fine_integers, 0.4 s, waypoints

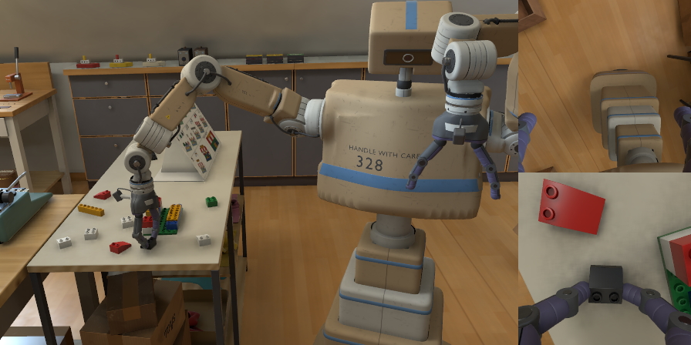R 348 -603 23, 0 0 -100, -100 -4 0, 25, tips 0 -20 145, 0 22 146. L 389 129 292, 0 0 -100, 0 -100 0, 126, tips 0 75 146, 0 -74 147. Base. Camera 1283 96 666, -86 -34 -38, -36 93 -3
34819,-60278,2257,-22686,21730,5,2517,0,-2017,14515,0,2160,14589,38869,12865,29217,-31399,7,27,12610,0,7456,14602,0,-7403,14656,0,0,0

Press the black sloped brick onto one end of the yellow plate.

28947,-58863,6513,-18132,25647,13,1059,0,185,13523,0,-1133,12977,38880,12860,29217,-31404,5,40,12610,0,7456,14602,0,-7403,14656,15,9,1
